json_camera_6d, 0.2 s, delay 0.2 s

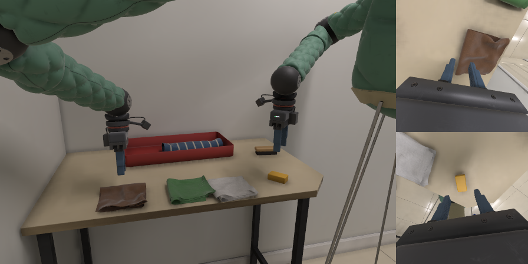R 268 43 906, 0 96 28, 54 -24 81, 56. L -237 116 859, 4 99 14, 19 13 -97, 32. Base. Camera 417, 0 -96 -28
{"right": {"position": [0.268, 0.043, 0.906], "rotation": [-0.842, -0.149, 0.519, 0.540, -0.240, 0.807], "gripper": 0.056}, "left": {"position": [-0.237, 0.116, 0.859], "rotation": [0.982, -0.060, 0.180, 0.186, 0.129, -0.974], "gripper": 0.032}, "base": [0.000, 0.000, 0.000]}

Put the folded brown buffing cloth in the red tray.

{"right": {"position": [0.268, 0.043, 0.905], "rotation": [-0.842, -0.150, 0.519, 0.540, -0.240, 0.807], "gripper": 0.056}, "left": {"position": [-0.234, 0.137, 0.858], "rotation": [0.987, -0.049, 0.154, 0.159, 0.130, -0.979], "gripper": 0.032}, "base": [0.000, 0.000, 0.000]}
